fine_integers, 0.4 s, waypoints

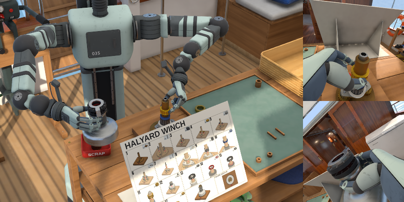R 676 -81 288, -4 100 -7, 100 4 0, 44, tips 11 11 104, 17 67 105, 3 68 105, -11 69 102. L 494 193 139, 34 -73 -60, -91 -42 0, 21, tips 13 -16 104, 12 -61 106, 6 -38 52, -8 -36 47. Base. Camera 1838 -141 1172, -79 16 -59, 20 98 0
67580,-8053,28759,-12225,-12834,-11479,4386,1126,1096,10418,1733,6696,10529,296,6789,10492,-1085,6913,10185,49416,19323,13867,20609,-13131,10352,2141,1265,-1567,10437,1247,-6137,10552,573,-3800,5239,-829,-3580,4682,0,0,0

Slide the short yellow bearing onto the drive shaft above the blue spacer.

67500,-8036,28920,-12208,-12833,-11492,2915,1592,4892,9216,1673,4545,10036,352,5485,10180,-991,6302,10165,49360,19359,12363,20605,-13116,10373,630,1369,-3049,10154,1358,-4780,10261,571,-3802,5230,-827,-3584,4674,2,-2,1
